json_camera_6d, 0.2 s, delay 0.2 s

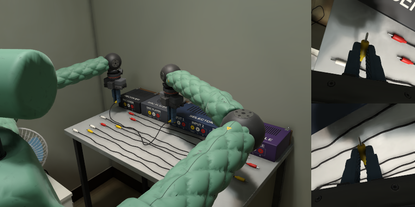R 73 69 1279, 4 92 39, 57 30 -76, 11. L -203 -17 1511, 5 92 39, 88 15 -46, 11. Base. Camera 1431, -5 -92 -40
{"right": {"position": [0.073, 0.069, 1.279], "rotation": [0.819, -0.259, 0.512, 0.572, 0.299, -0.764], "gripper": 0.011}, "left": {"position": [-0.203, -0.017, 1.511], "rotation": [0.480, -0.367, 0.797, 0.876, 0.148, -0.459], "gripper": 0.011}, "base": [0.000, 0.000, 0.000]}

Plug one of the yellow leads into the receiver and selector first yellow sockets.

{"right": {"position": [0.060, 0.086, 1.328], "rotation": [0.673, -0.324, 0.665, 0.738, 0.232, -0.634], "gripper": 0.000}, "left": {"position": [-0.195, 0.007, 1.541], "rotation": [0.660, -0.325, 0.677, 0.750, 0.227, -0.622], "gripper": 0.000}, "base": [0.000, 0.000, 0.000]}
